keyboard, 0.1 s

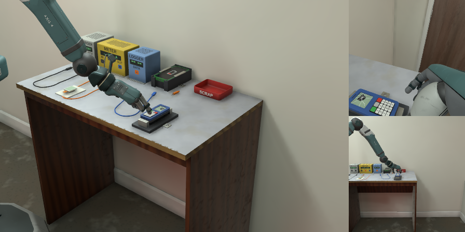R -109 656 1295, 37 83 42, 75 0 -66, 36, tips 15 12 125, 15 82 125, 6 44 74. Base. Camera 1538, 0 47 88, 100 0 0

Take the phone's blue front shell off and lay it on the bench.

-
